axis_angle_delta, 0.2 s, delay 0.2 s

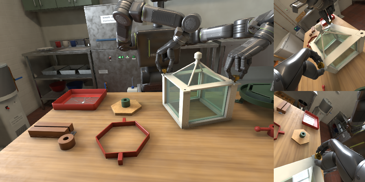R 441 -35 191, 0 -1 -100, -58 -82 1, 19, tips 15 31 124, 24 65 125, 6 64 125, -10 43 56, -22 42 51. L 613 194 192, -1 -1 -100, 2 100 -1, 19, tips 15 -30 124, 23 -64 125, 6 -63 125, -10 -43 56, -22 -42 51. Base. Camera 1164 -196 399, -92 3 -39, 6 100 -7

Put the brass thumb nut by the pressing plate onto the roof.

right position: 0.1 0.2 0.4; rotation: 0.79 -0.28 -0.55 0.4; gripper: 0.4; thumb: 0.2 1.6 -0.5; index: -0.1 -0.8 -0.2; middle: 0.0 -1.2 -0.5; ring: 0.0 0.0 0.0; little: 0.1 -0.1 0.1
left position: 0.0 0.1 0.3; rotation: 0.38 -0.49 -0.78 0.6; gripper: 0.4; thumb: -0.1 -1.7 -0.5; index: -0.1 1.0 -0.3; middle: 0.0 0.8 -0.4; ring: 0.0 0.1 0.0; little: 0.1 0.1 0.1
base: 0.0 0.0 0.0
